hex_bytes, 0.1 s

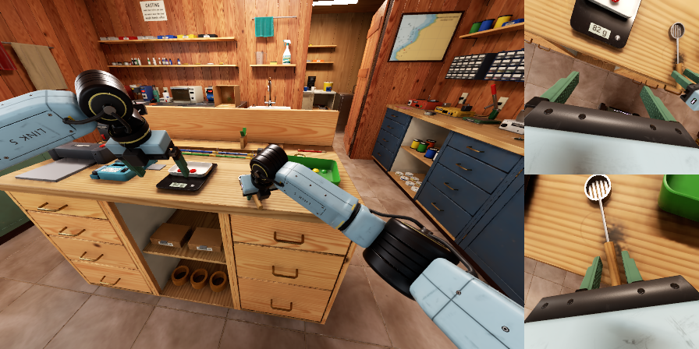R -23 358 478, -19 84 52, 94 1 34, 36. L -263 227 405, 1 92 40, 100 -1 -1, 110. Camera 380, 0 50 86, 100 0 0

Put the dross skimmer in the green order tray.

7F0804816800800800AD1800800800800800800000
